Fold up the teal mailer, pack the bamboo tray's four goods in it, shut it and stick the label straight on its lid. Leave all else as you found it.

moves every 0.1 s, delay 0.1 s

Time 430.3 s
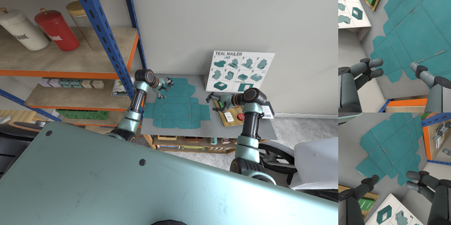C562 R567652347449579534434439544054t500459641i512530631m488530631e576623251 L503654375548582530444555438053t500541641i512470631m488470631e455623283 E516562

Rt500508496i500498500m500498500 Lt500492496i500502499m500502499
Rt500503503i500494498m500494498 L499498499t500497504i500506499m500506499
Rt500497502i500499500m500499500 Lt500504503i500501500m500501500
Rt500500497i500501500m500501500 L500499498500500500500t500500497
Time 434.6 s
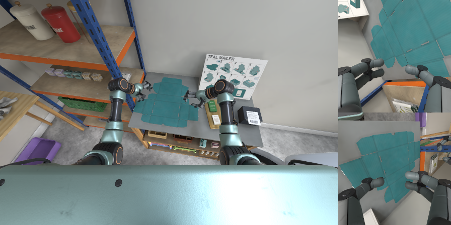C560 R535653358442579519425439525040t500471630i512528631m488528631e569623269 L468653377542579545446562443040t500529630i512472631m488472631e444622272 E500560

R500526499e500522500 L500526499e500522500
R500524499e500521500 L500524499e500521500
R500521499e500521501 L500521499e500521501
R500519499e500521501 L500519499e500521501
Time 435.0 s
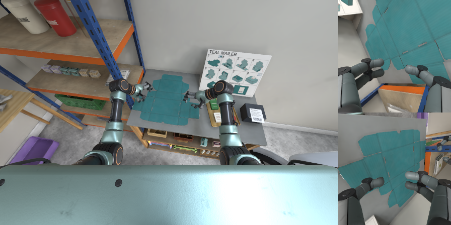C560 R535655358442579519425439525040t500471630i512528631m488528631e569623269 L468655376542579545446561443040t500529630i512472631m488472631e444622271 E500560

R500518499e500520502 L500518499e500520502
R500519499e500520501 L500519499e500520501
R500519499e500520502 L500519499e500520501
R500516499e500520502 L500516499e500520502
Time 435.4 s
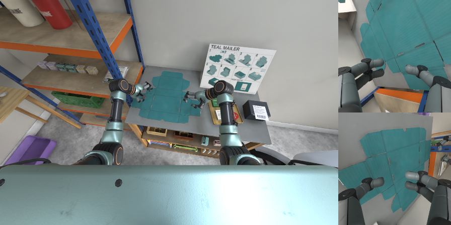C560 R535654358442579519425439525040t500471630i512528631m488528631e569623269 L468654376542579545446562443040t500529630i512472631m488472631e444622271 E500560

R500509499e500515503 L500508499e500515503
hold
L500499499
R500499499
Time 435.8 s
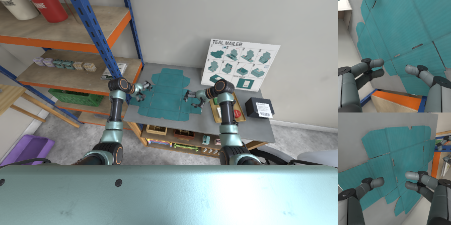C560 R535652358442579519425439525040t500471630i512528631m488528631e570623269 L468652376542579545446562443040t500529630i512472631m488472631e444622272 E500560

hold
hold
R501517498500501500500 L492518501500501500500
R501534497 L485534503
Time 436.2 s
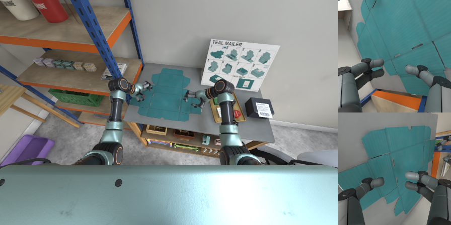C560 R535653359442579519425438525040t500471630i512528631m488528631e570623269 L468653377542579545446562443040t500529630i512472631m488472631e444622272 E500560

R501534497500501500500 L488534502
R500524498 L496525500
R500512499 L500512499
R500510499t500498501 L501510499
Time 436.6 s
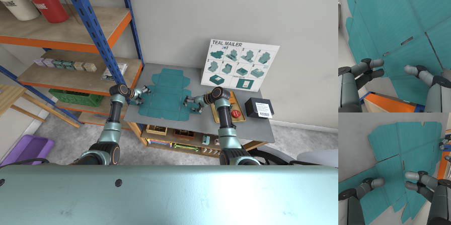C560 R536665359442579521425439525037t500474628i512528631m488528631e570624268 L464665378542579545445562443037t500526628i512472631m488472631e441622273 E500560

Rt500496502 Lt500504502
Lt500505502
Rt500493503 L502509499t500506502
R501507497500499502500 L503509494500499498500t500507503
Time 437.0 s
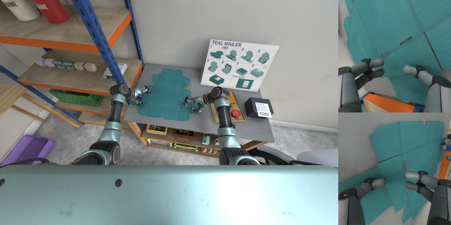C560 R536665359444580520424440525036t500475628i512528631m488528631e569624269 L464665379541580544445561443036t500525628i512472631m488472631e441622274 E500560

R505507495500497503500t500492503 L506509487500497498500t500508503
R510507491499494503500t500491503 L510509475500495498500
R515507488499493502500t500489504 L513509466500493498500t500510503
R517507486500492501500t500488504 L514509463500492498500
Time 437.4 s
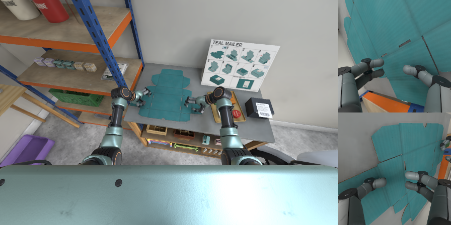C560 R539665357442580517423439521035t500476628i512528631m488528631e572624268 L466665373539579547447561441036t500525628i512472631m488472631e444624268 E500560

R517507486500492501500t500487504 L514509465500492498500t500511503
R514507488499494502500t500486503 L512509471499493498500t500512504
R510508491499496502500t500486503 L508509479499495498500
R506508495t500487503 L505509487t500512504
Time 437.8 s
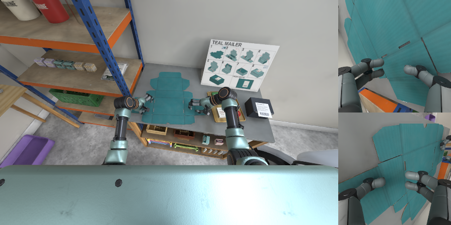C560 R544665353440579512422439513038t500473629i512528631m488528631e577624268 L470664362534579551453561436038t500527629i512472631m488472631e450628255 E500560

Rt500487503 Lt500512503
L501510496500499498500
R502509497
R502509497t500487503 Lt500512503
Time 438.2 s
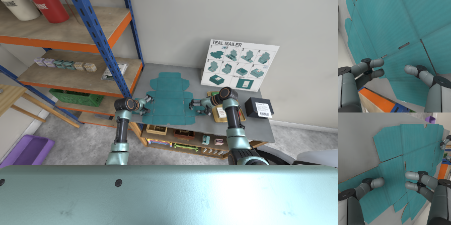C560 R545664353441580511421440512039t500472629i512528631m488528631e578623268 L471664360534579551455561435038t500528629i512472631m488472631e452628252 E500560

R501507497 L502508496t500513503
R498495498499499502500 L501497494499503500500
R492483500 L499486491498507502500
R477483506500498504500 L496486489498514505500t500509501
R462490509500496505500t500506499 L493493486497520507500t500496499
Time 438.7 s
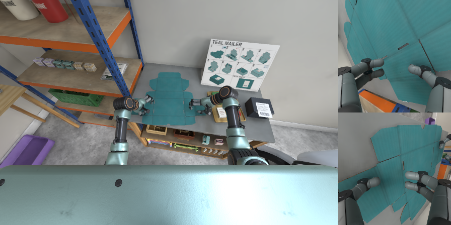C560 R543662352440580509421439512050t500461632i512528631m488528631e576623267 L470662357535581547450558436049t500538632i512472631m488472631e451628251 E500560

R455497510500495504500t500510498 L492501484495523508500t500491498
R456499511501496503500t500510498 L492504485495523509500t500490498
R456499512501496503500t500506498 L493504484495524510500
R457500512500496503500t500503499 L494504484494524510500
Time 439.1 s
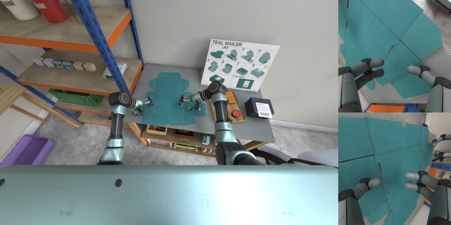C560 R525659356435576506425435507043t500468630i512528631m488528631e564622273 L468662351537588530426548453043t500533631i512472631m488472631e447627255 E500560

R457500512500496503500 L494504485494523510500
R460501510501496503500 L494504485495523510500
R473508506501497502500 L494504485495523510500
R489515502 L495504485495522509500
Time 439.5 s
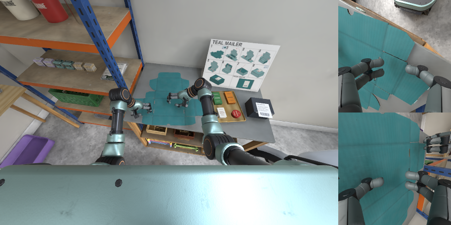C560 R507660361431573502427431502040t500470630i512528631m488528631e552617281 L465664344530595511407532480041t500530630i512472631m488472631e448626260 E500560

R498519500 L498502490497514506500
R501520499 L500500496499505503500
R500520498
R498518498499500502500t500492504
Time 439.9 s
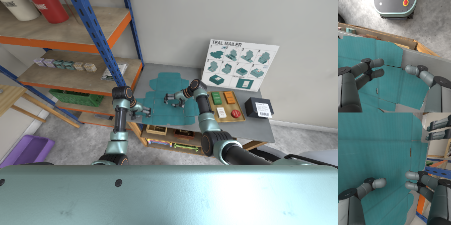C560 R504664364432573502427432501034t500477626i512528631m488528631e551615284 L463665341523597501403523499041t500530630i512472631m488472631e450626263 E500560

Rt500489506
Rt500486506
Rt500485506
Rt500483506
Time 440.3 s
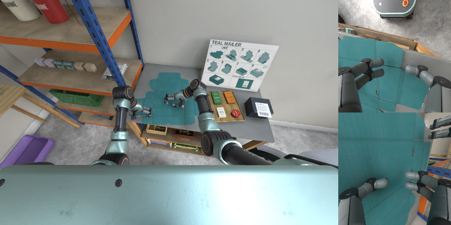C560 R504665364433575503425433501032t500479626i512528631m488528631e551615285 L463665341522597501403522499041t500530630i512472631m488472631e450626264 E500560

Rt500482507 L499501503
Rt500481507 L499502504
Rt500480507
Rt500480505
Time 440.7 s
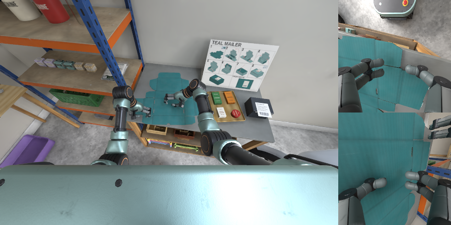C560 R504664364434575503425434501035t500476628i512528631m488528631e551615285 L463665341522597501403522499041t500530630i512472631m488472631e450626264 E500560

Rt500480505
Rt500480504
L500503502
L500508502
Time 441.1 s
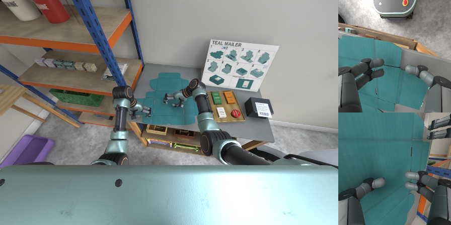C560 R504664365434575503425434501037t500474629i512528631m488528631e550615285 L463665342522597501403522499041t500530630i512472631m488472631e451626264 E500560

Rt500481504 L500512501
L501513500500499500500
Rt500482503 L504510500
L512506501
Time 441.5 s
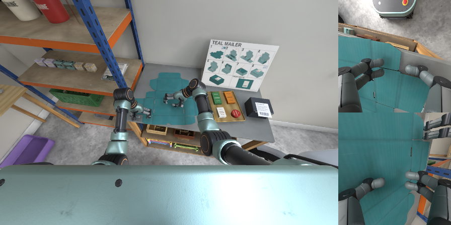C560 R503664365434575503425434502038t500473628i512528631m488528631e550615285 L463669341523597501403523498041t500530630i512472631m488472631e450626263 E500560

L514501502499500500500t500499500
Rt500483503 L509497502
L504493503500500498500
L504488503500500497500
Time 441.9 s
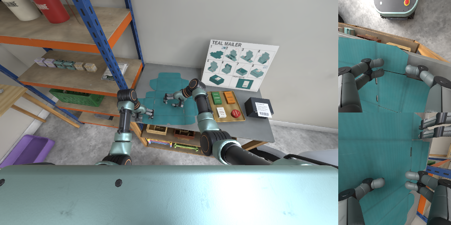C560 R503664365434575503425434501038t500473627i512528631m488528631e550615285 L467670341522598501403522498041t500531630i512472631m488472631e454626263 E500560

Rt500484504 L505484503500500495500t500497499
L507483503500500492500
L508484502500500489500t500496498
Rt500485504 L510485502499500487500t500495498
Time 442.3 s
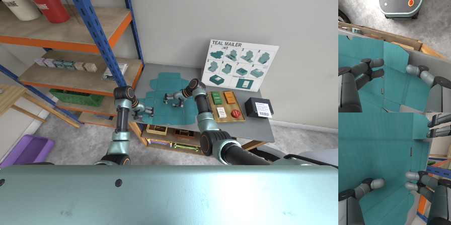C560 R503664365434575503425434501038t500473627i512528631m488528631e550615285 L468663341529596502404529498043t500532630i512472631m488472631e452626264 E500560

L514486502499500485500
L520486502500500483500t500495500
Rt500486504 L527489502500500483500
L532498502500500486500
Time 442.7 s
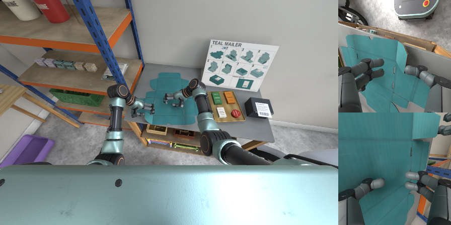C560 R504664365434575503425434501038t500473627i512528631m488528631e551615285 L474656341548588502412548498038t500527627i512472631m488472631e446626264 E500560

L535506502499500489500t500502503
Rt500487505 L534512502499500492500t500504504
L530516502500500493500t500504502
L523523502500500494500t500503502
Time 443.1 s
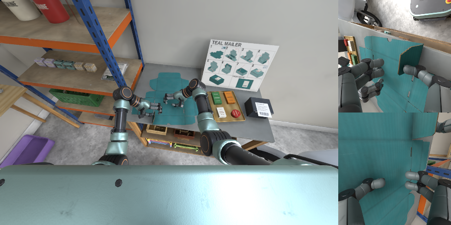C560 R503664364434575503425434501037t500474626i512528631m488528631e550615285 L487656341562579502421562498037t500526629i512472631m488472631e452626263 E500560

L514521509500499495500t500503501
L503508523500498498500
L493497535500496503500t500502500
L484495540498492509500
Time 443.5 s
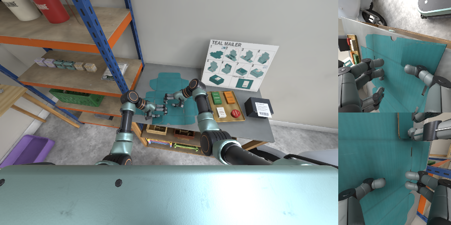C560 R503664365434575503425434501037t500474627i512528631m488528631e550615285 L493662345566575503425566497039t500528630i512472631m488472631e454625265 E500560

L476496541497488513500
L472497539497487516500t500500499
L471498538496486517500t500499499
L470499539496486518500
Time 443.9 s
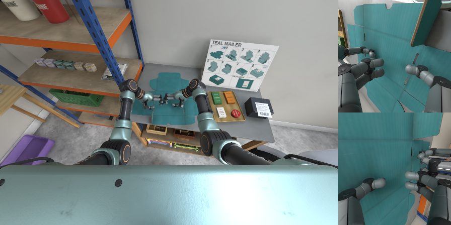C560 R504664364434575503425434502036t500475627i512528631m488528631e550615285 L484661361552585509417553483041t500530630i512472631m488472630e452620277 E500560

L470503539496485516500
L473507540496485513500
L475510540497485510500
L480511536498486507500
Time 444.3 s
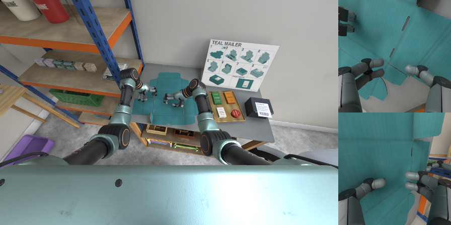C560 R503664364434575503425434502036t500475627i512528631m488528631e550615285 L470662377529595512413531462040t500529629i512472631m488472630e451611292 E500560

L483512532498487505500
L489508523498491503500
hold
L500503502500499501500
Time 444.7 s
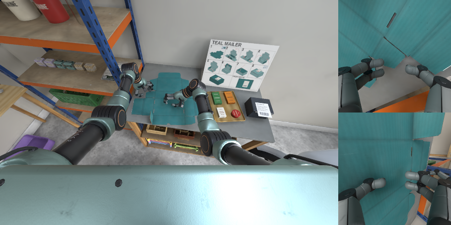C560 R504664364434575503425434502036t500475627i512528631m488528631e550615284 L462665389519597513419523446040t500529629i512472631m488472630e449598304 E500560

hold
hold
hold
hold
hold
